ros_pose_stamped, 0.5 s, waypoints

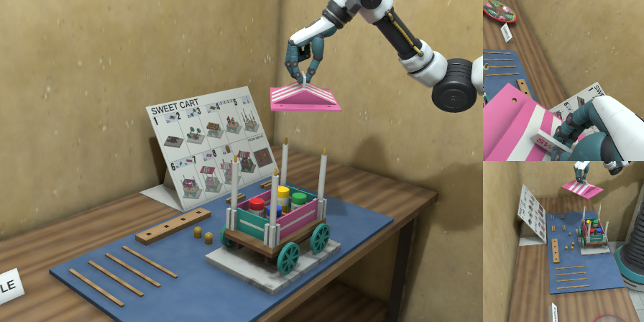R 528 -480 391, 0 0 -100, 97 -23 0, 1, tips 15 39 124, 24 54 126, 7 55 125, -10 43 56, -22 42 51. Base. Camera 864 680 617, -16 -93 -34, -99 16 3
pose: {position: {x: 0.5284, y: -0.4796, z: 0.3908}, orientation: {x: -0.783, y: -0.622, z: -0.002, w: 0.001}}
gripper: {position: 0.0007}
thumb: {thumb_x: 0.0151, thumb_y: 0.0387, thumb_z: 0.1243}
index: {index_x: 0.0235, index_y: 0.0542, index_z: 0.1255}
middle: {middle_x: 0.0070, middle_y: 0.0548, middle_z: 0.1249}
ring: {ring_x: -0.0099, ring_y: 0.0430, ring_z: 0.0557}
little: {little_x: -0.0217, little_y: 0.0415, little_z: 0.0510}
base: {forward: 0.0000, left: 0.0000, turn_left: 0.000}

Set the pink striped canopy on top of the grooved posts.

pose: {position: {x: 0.5623, y: -0.4032, z: 0.3805}, orientation: {x: -0.887, y: -0.461, z: 0.000, w: -0.001}}
gripper: {position: 0.0000}
thumb: {thumb_x: 0.0171, thumb_y: 0.0592, thumb_z: 0.1159}
index: {index_x: 0.0212, index_y: 0.0434, index_z: 0.1211}
middle: {middle_x: 0.0054, middle_y: 0.0463, middle_z: 0.1202}
ring: {ring_x: -0.0100, ring_y: 0.0424, ring_z: 0.0558}
little: {little_x: -0.0210, little_y: 0.0407, little_z: 0.0519}
base: {forward: -0.0001, left: 0.0000, turn_left: 0.000}
